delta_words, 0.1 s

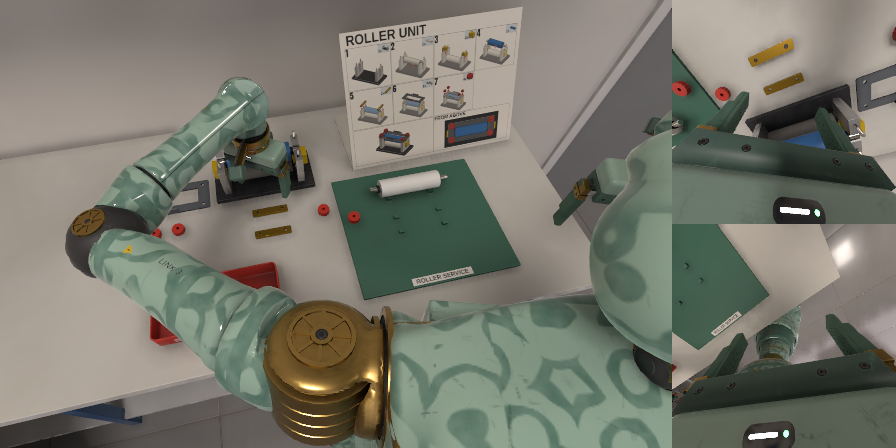R 426 517 324, 0 100 0, 99 0 -16, 110. L -148 628 485, 1 100 -1, -92 1 38, 93. Base. Camera 1584, 0 85 53, 100 0 0

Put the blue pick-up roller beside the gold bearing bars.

R right 0 L left 9 up 29 away 38 cw 23 B500500500
